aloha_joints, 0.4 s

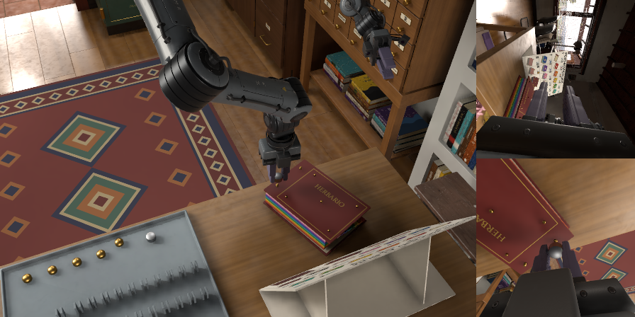R joints 67 30 -117 97 -53 -24 -167, 350 -158 105, 0 0 -100, -64 -77 0, 24. L joints 12 62 -73 89 33 33 -42, 430 260 225, 68 -73 -8, -2 -13 99, 29. Torso joints 685. Base. Camera 801 -876 1081, -43 53 -73, 79 62 -2
[0.201, 1.078, -1.267, 1.557, 0.584, 0.580, -0.740, 0.30, 1.167, 0.529, -2.049, 1.695, -0.919, -0.423, -2.912, 0.25, 0.685, 0.000, 0.000, 0.000]

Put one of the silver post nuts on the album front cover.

[0.201, 1.078, -1.267, 1.557, 0.584, 0.581, -0.740, 0.30, 1.137, 0.511, -2.062, 1.644, -0.878, -0.423, -2.945, 0.00, 0.685, 0.000, 0.000, 0.000]
